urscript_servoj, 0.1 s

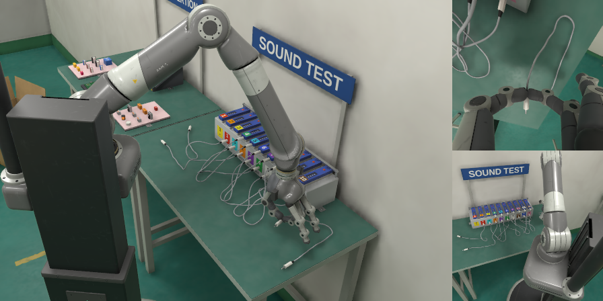R joints 66 50 -19 104 20 32 12, 144 -535 894, -1 -4 -100, -55 -84 4, 0, tips 0 -13 158, 30 101 173, 0 9 160, -30 101 173. Torso joints 889. Base. Camera -973 -443 1912, 82 7 -57, 9 -100 1
servoj([1.1437, 0.8786, -0.3240, 1.8197, 0.3549, 0.5632, 0.2113])
rq_move(255)
set_thumb([0.000, -0.013, 0.158])
set_index([0.030, 0.101, 0.173])
set_middle([0.000, 0.009, 0.160])
set_ring([-0.030, 0.101, 0.173])
set_torso([0.889])
set_base([0.000, 0.000, 0.0000])

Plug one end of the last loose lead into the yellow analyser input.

servoj([1.1383, 0.7917, -0.3241, 1.8871, 0.2868, 0.5694, 0.1237])
set_thumb([0.000, -0.010, 0.156])
set_index([0.030, 0.100, 0.174])
set_middle([0.000, 0.004, 0.157])
set_ring([-0.030, 0.100, 0.173])
set_base([0.000, 0.000, 0.0001])
